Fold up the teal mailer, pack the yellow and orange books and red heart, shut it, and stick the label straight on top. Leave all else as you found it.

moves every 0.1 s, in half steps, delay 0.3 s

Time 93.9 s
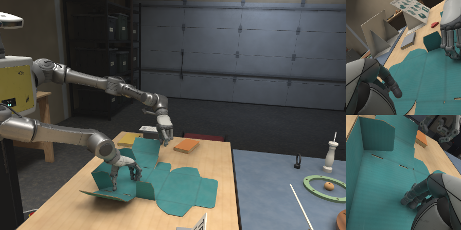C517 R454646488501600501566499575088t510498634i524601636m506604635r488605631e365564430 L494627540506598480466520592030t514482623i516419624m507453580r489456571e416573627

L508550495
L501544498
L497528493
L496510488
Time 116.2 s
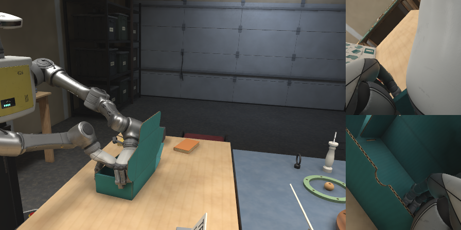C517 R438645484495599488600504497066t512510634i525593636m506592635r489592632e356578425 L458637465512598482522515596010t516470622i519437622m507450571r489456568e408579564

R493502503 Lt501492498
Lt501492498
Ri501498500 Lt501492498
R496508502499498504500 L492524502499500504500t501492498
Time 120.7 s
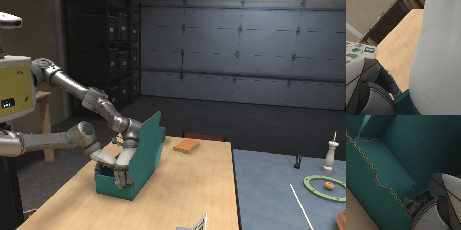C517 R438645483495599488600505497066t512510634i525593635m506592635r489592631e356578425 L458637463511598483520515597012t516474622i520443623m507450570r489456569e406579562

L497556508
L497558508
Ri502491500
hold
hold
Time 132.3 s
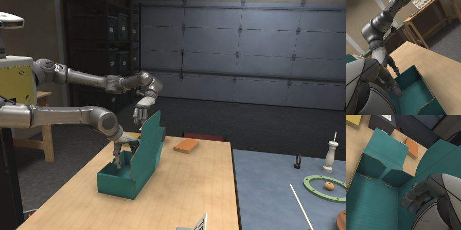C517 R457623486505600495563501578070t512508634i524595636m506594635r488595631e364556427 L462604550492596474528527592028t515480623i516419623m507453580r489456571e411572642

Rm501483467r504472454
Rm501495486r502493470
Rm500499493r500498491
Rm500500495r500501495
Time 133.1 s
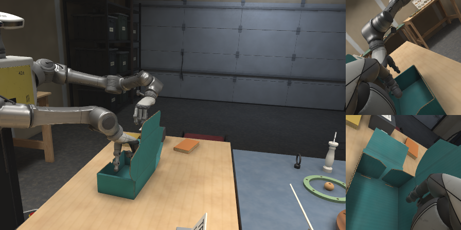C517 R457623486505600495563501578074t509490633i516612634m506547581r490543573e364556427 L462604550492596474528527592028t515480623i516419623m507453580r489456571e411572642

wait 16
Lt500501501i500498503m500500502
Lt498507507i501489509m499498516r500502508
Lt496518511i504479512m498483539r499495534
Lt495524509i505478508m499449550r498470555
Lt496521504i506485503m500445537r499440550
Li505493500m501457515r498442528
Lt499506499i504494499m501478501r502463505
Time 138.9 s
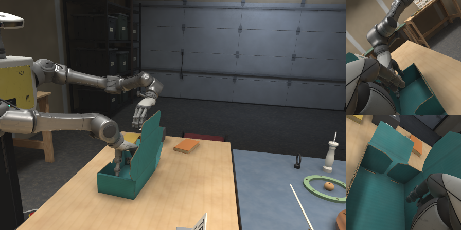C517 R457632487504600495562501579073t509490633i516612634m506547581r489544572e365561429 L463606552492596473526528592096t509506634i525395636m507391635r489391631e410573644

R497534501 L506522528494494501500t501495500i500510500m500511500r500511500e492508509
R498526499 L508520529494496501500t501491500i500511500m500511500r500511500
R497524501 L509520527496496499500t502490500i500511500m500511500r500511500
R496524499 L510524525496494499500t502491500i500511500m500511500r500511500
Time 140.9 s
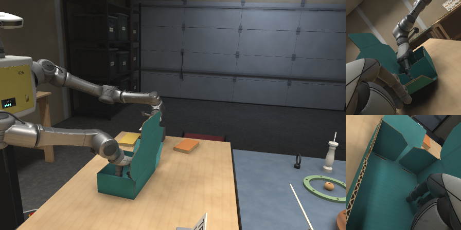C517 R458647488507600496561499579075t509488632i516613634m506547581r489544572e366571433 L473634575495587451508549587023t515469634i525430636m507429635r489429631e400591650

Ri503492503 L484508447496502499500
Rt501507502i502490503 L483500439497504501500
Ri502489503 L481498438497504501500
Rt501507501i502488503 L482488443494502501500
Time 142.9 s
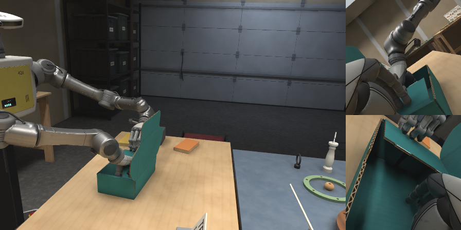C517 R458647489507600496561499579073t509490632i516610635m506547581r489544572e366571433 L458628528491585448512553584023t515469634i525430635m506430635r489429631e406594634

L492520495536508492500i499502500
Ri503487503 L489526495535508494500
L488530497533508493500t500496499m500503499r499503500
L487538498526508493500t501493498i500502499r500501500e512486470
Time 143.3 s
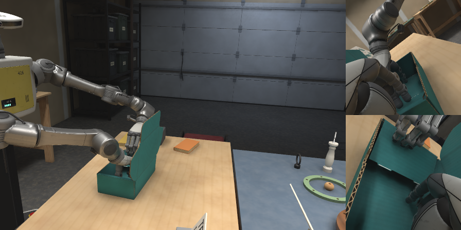C517 R458647489507600496561499579073t509490632i516611634m506547581r489544572e366571433 L456631527494596472519529594025t515469634i525428635m506428636r489429631e411586631

L486540500519506496500t500493498r500501500e508494477
L492528502511504498500t500493498i500503499m500502499r500502499
Lt500493499m500503500
Ri502487503 Lt500493499i499504500
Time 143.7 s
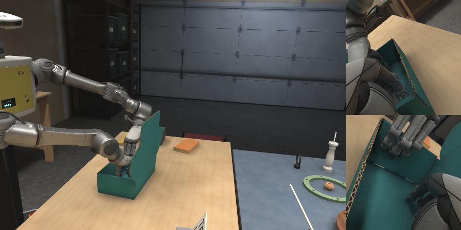C517 R458647489507600496561499579072t509490632i517611634m506547581r489544572e366571433 L454638528498600494526506596023t516468634i525429635m506429635r489430632e414581625

Lt500491498i499504499m500503499
Lt500490498i499505499m500504499
Lt500489497
Lt500489497i500505499
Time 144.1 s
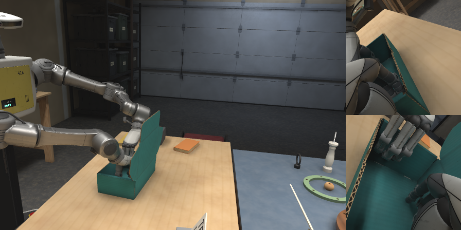C517 R458647489507600496561499579072t509490632i517611634m506547581r489544572e366571433 L453640528500600499528501596020t516466634i524430635m506430635r489430631e415580623

Lt500492498i500504499m500503499
Lt499494499i500503500
Lt499496499i500502500m500502500r500501500
Lt499497499i500501500
Lt499498500m500501500
Lt499499500i500499500
Lt499499500
Lt499499500
Lt499500500m500501500
Lt499500500r501500500
Lt499500499
hold
Lt499499500r499500500
Lt500496500i500502500m500502500
Lt501491498i499504499m500503499r499501500
Lt501488497i499506499m500504499r500502499
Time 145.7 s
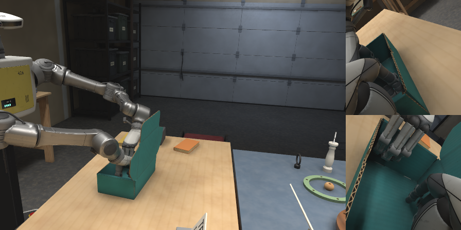C517 R458647489507600496561499579072t509490632i517611634m506547581r489544572e366571433 L452641528500600499528501596024t515469634i525428635m506429635r489430631e415581623

Lt500491498i500505499m500503499
L500502500t500495499i500503500r500501500
Lt500497499i500502499m500502500
Lt500498499i500501499r500499500
Lt500499500m500501500r500501500
Lt499499500i500500501
Lt500496499i500501500m500502499r500501500
Lt500496499i500502500m500502500
Lt500497499i500501499
Lt499498500m500501500
Lt499499500
Lt499498500
Lt499498499
Lt499498499
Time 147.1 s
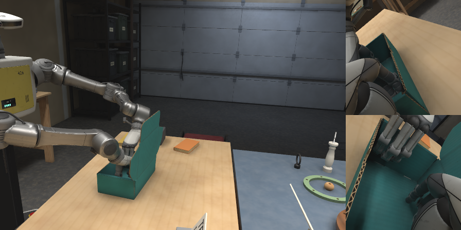C517 R458647489507600496561499579072t509490632i517611634m506547581r489544572e366571433 L452641528500600499528501596022t516468634i524429635m506429635r488430631e415581623

Lt499498499
Lt500496499i499502500m500502500
Lt500492498i499504499m500503499r500501500
Lt500489497i499506499m500504499r500502500
Lt500491498i500505499
Lt500492498i500504499
Lt500493498i500503499r500502499
Lt499494499i500502500m500502500
Lt499495499
Lt499496499i500502500r500501500
R495518497 Lt500485496i499508498m500506498r500502499
R495504497i501487503 L501502503t502471488i498516494m499510496r501504499
R494488498 L501502506t505458479i497523490m499514494r501507498
R494476498 Lt504459480
R501458513t500497500 L499502504t504460480i498523491m500514495
R514440538500496500500t499496500i499508498 L498500503t503464482m500512496r500505499
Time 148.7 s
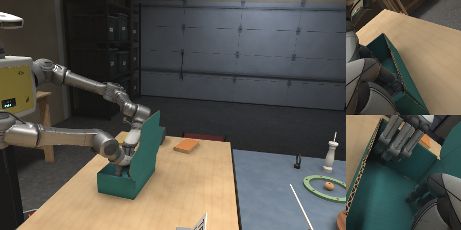C517 R458647489506600496561500579070t509493633i517610635m506547581r489544572e366570433 L453641528499600499528501596020t516466634i525430635m507430635r489430631e414581624

R521432556500494500500i499513497e534468536 L498498506t501472485i498522491m500511496
R524432566498494499500i499512497e540464545 L498498506t501471485i497523491r499503500
R526436567498494499500 Lt501470484m499512496
R525444571498494499500 Lt501468483r500503499
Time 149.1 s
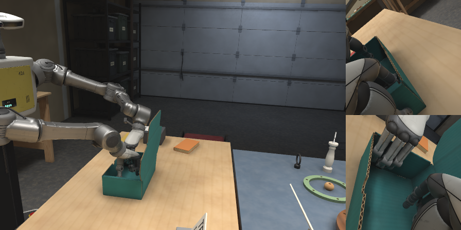C517 R459639491505600495560501580065t509492633i517600637m506547581r489544572e368566433 L453642529499600499527501596003t518455631i525435633m506436633r489436630e414581624

R525464571498494499500i500501500 Lt501468483r500504499
R524500573500494500500 Lt501468483i495520491
R519530562501494498500 L497500501t500470485i495519492m500510496
R511544543499494497500 Lt500472486i496518493m500509496
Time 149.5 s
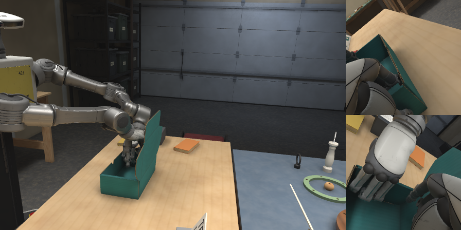C517 R465626506506600494557501582073t509490633i516611634m506547581r489544572e375559443 L453641529499600499527501596003t518456632i527437634m506437634r489437630e414581625

R504542519e512524534 Lt499473487i497517493
R499534504 Lt499474488
R498526499 Lt498476489i497516493m500508496
R497526498 Lt498477490i499515494
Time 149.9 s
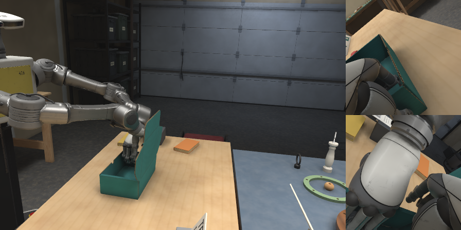C517 R470630519506600494553502585073t509490633i516612634m506547581r489544572e381563455 L453641529499600499527501596003t518456632i525437634m506437634r489438630e414581625

R496528495 Lt497478490m500508497
R494538494 Lt497478490r500504498
R493542493 Lt497478490
Rm500501504 Lt496479491
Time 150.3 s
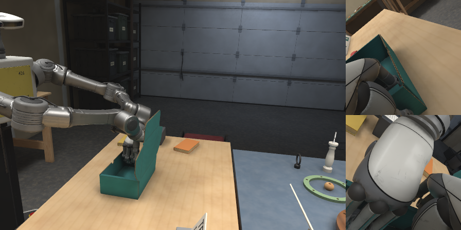C517 R471635520508600495552500585073t509490633i516612634m506547579r489544572e381565457 L453641529499600499528501596004t518457632i524437634m506437634r489438631e414581625

Lt496479491i497515494
Rm500501505 Lt496479491m500508496
R493532493 Lt496478491i498516494m500510496
R494520494m500501506 Lt496477490
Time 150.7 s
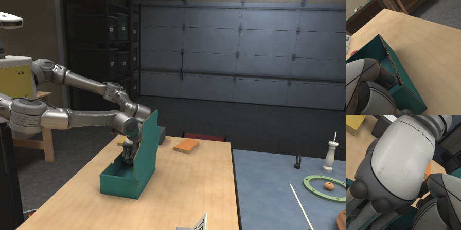C517 R471635520510599496552498585073t509490633i516612634m507547577r489544572e381567456 L453641529500600499527501596004t518457632i525437634m506437635r488438630e414581624

R495506497 Lt495476490i498517493
R496492499m500501506 Lt495478490i497515493m499509496
R497488501 Lt494480491i498514494m499508496r501504498
R497488501 Lt494481493i499513495
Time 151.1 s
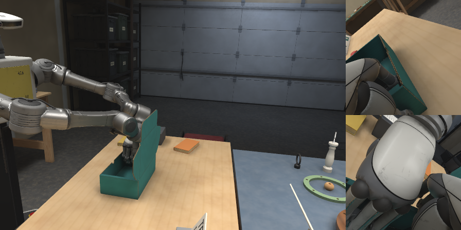C517 R471635520510599496552498585073t509490633i516612634m507547578r489544572e381567456 L453641529499600499527501596004t517457632i525437635m507437635r488438630e414581624

Rm500499498 Lt493481493
R496496499m500499497 Lt493480492i498514495r500503499
Rm500499497 Lt493481492
Rm500500498 Lt492482493i498513495m500507497
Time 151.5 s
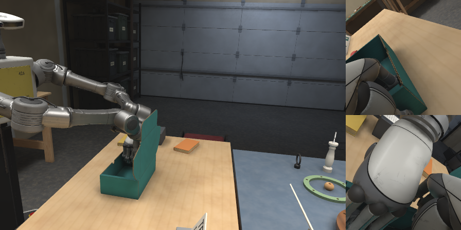C517 R471634520507600495552501585073t509490633i516612634m507548584r489544572e381565456 L453641529499600499528501596004t517457632i525437635m506438635r489438630e414581625

Lt492484493i498512495
Lt492484493
Lt492485494i498511496
Lt492483493i499512495
Lt492480492i498513495m500508497r500504498
Lt492480492
Lt492480492
Lt492481492
Lt492481492i499513495r500503498
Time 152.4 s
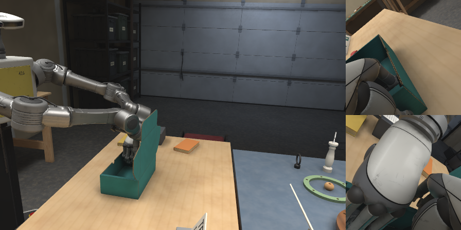C517 R470634519507600494553501585073t509490633i516612634m507547580r489544572e381565456 L453641529499600499527501596004t517458632i524437635m507438635r489438630e414581625

Lt492482492
Lt492482493
Lt492482493i499512495r500502499
Lt492482493
Lt492482493m499507497
Lt492483493
Lt492483494i498511496
Lt492483493
Lt492482493
Lt492482493i499512495m500508496
Lt492482493
Lt492482493
Lt492482493
Lt492482493
Lt492482493
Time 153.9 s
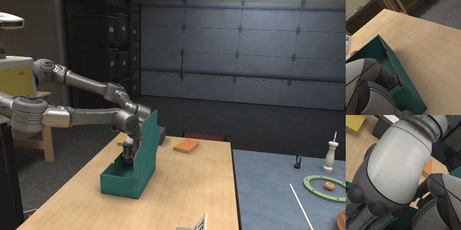C517 R470634519507600494553501585073t509490633i516612634m507547580r489544572e381565456 L453641529499600499527501596004t517458632i525437635m507438635r489438629e414581625

Lt492482493
Lt492482493
Lt492482492
Lt492482492
Lt492481492
Lt492480492i498513495r500503499
Lt492478491i498514495m500509496
Lt492479491
Lt492479492i498513495
Lt492480492m499508496
Lt492481493i498512495
Lt492483494i498511496m499507497
Lt493484494i498510496r500502499
Lt493485494
Lt493486495i499509497m500506497r500501500
Lt493486495
Lt493485495
L497498501t493485494i499510496r500502499
Lt493485494
Lt493486494m500507497
Lt493486495
R497492501 Lt494488496i499508498m500505498
R499464502500494500500 Lt498495499i500503499m500502499r500501500
R499432502500490500500 Lt500500499i500499500m500499500r500499500
R488432482500490500500 Lt500501500
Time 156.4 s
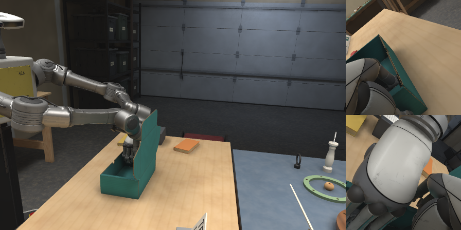C517 R470634519507600494553501585073t509490633i516612634m507547580r489544572e381565456 L453641529499600499527501596004t517458633i525437635m507438635r489438630e414581625

R472452458500494500500 Li500499500m500499500r500499500
R461472434e473482439 Lt500501500i500499500m500499500r500499500
R455482423 L498496496t500502500i500497500m500497500r500497500
R452486419 L497482498t499507500i500494500m500493500r500493501
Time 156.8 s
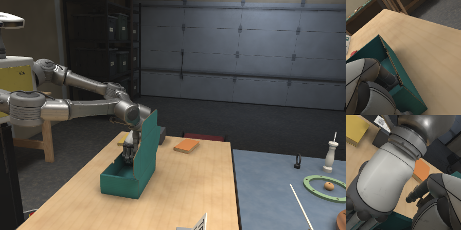C517 R469622518508600495547501588073t509490633i516612634m507547580r489544572e381560454 L453641530499600499527501596008t517460633i525435635m507436635r489437630e414581625

R455486418 L497462501t498513501i500491500m500490500r500489501
R456482417502510501500 L499442502t498514501i500489500m500489500r500487501
R456478414503522502500e444484432 L498430499m500492500
R456474410506528502500e441478433 L498422499t499505500
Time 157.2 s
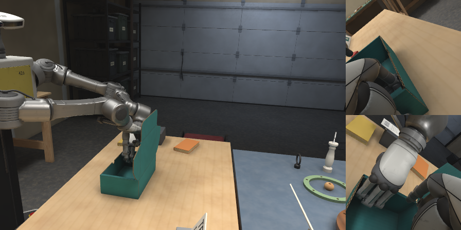C517 R461618502508600495547501588073t509490633i516612634m507547580r489544572e373556439 L453639529499600499527501596017t516464633i525431635m507431635r489432630e414580625

R458472411506528502500 L496424502500498500500e509464504
R457476412506528502500 L492452523500486500500t500501500
R458472413504528501500 L489480546502472497500t500501500
R457476415504526501500 L484504558502466497500
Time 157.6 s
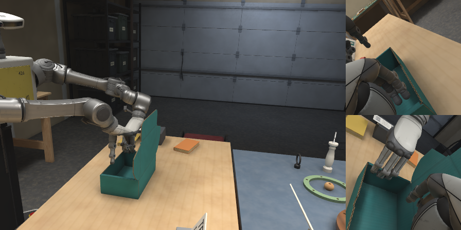C517 R452614483507600497560498580073t509490633i516612634m507547580r489544572e360552423 L453625529500600499527501596038t514476634i525422635m507422635r489421631e416573627

R459472416504526501500 L482504560502464497500
R458474413506528502500 L484504558501464498500
R458476413506528502500 L482504557502464497500
R460474415504528501500 L484506558502464497500
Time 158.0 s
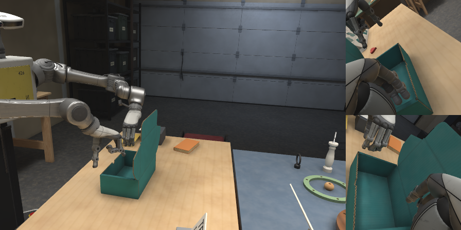C517 R443608465507600499575495566073t509490633i516612634m507547580r489544572e345548411 L451621539502600500507499600039t514477634i525421635m507422635r489421631e413569638

R461476420504526501500 L484506558502466497500
R467478433504522501500 L485506557502466497500
R473484449502516501500 L485508557502464497500
R485490471500510500500 L486510555502464497500
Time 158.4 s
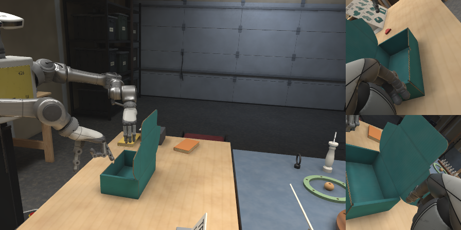C517 R435603446507600502587493549073t509490633i516612634m507547580r489544572e329544403 L448622551504600503480498598039t514477634i525421635m507422635r489421631e406569653

L486512555504464498500
L487514553504464498500
R499500502 L488514552502464497500
L489514550503466495500
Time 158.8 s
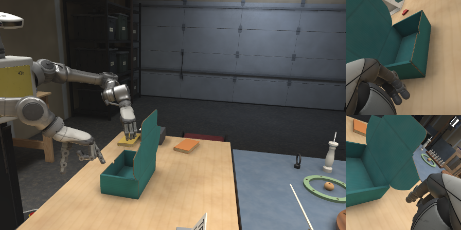C517 R431600437507600503592492539073t509490633i516612634m507547580r489544572e320542400 L445624563505600505455498589039t514477634i525421635m507422635r489421631e399571664

L489516550503466495500
L488518547502464497500
L488522547502464497500
L489524546505464496500
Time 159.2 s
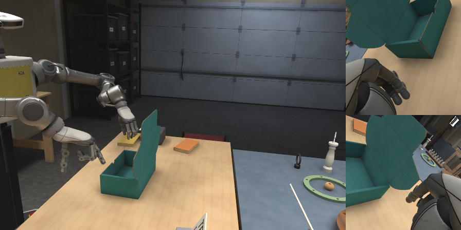C517 R431600437507600503592492539073t509490633i516612634m507547580r489544572e320542400 L443627574506599509434498575039t514477634i525421635m507422635r489421631e391574671

L491524544505464496500e485516509
Re506494502 L492524542503464495500e486516507
L492524542502466497500e483524504
L493524541504466498500
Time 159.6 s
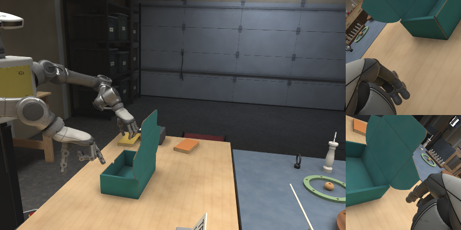C517 R431600437507600503592492539073t509490633i516612634m507547580r489544572e320542400 L441632584506599512416498554039t514477634i525421635m507422635r489421631e385578675

L495524540504466498500
L497522534504472498500
L496516524504478498500
L497508515
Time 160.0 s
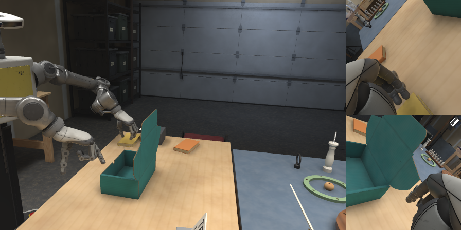C517 R431600437507600503592492539073t509490633i516612634m507547580r489544572e320541400 L440637593505599514405500530039t514477634i525421635m507422635r489421631e381582677

L498502506501496498500
hold
hold
hold
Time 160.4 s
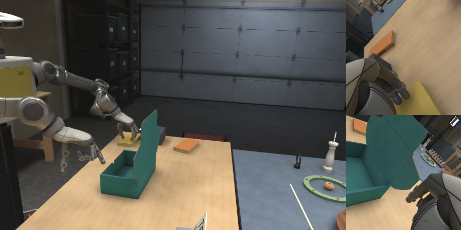C517 R431600437507600503592492539073t509490633i516612634m507547580r489544572e320541400 L439640598504599516402501518039t514477634i525421635m507422635r489421631e379586677

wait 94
Lt500501500m500499500r500499500
L497498498494500501500t499504500i500496500m500496500r500496500
L495498497492500502500t499508500i500492500m500492500r500492500
L495498497489498502500t498510500i500490500m500490500r500490500
L495498497487498501500t498511500i500489500m500489500r500489500
